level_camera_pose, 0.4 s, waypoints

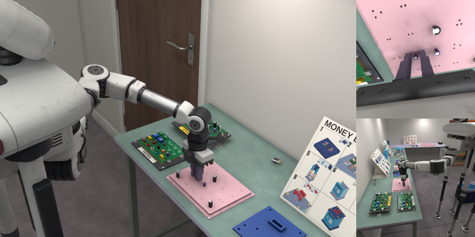R 70 923 1117, 0 100 0, 58 0 -82, 20. Base. Camera 953, 0 53 85, 100 -1 0
R518731529500600500558500418020 B500500500

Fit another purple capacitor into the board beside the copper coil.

R518731529500600500558500418000
